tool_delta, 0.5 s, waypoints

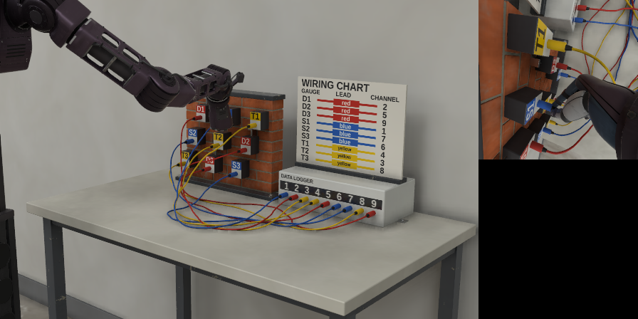R -54 340 2035, -20 35 91, 32 91 -28, 0, tips 8 31 104, 14 45 106, 6 37 53, -8 34 48, -18 34 44. Base. Camera 561, 0 22 98, 100 0 0

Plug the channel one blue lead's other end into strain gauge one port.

R498500497501501499500t505502498i500500498m500500505r500500504l500500501 B500500500
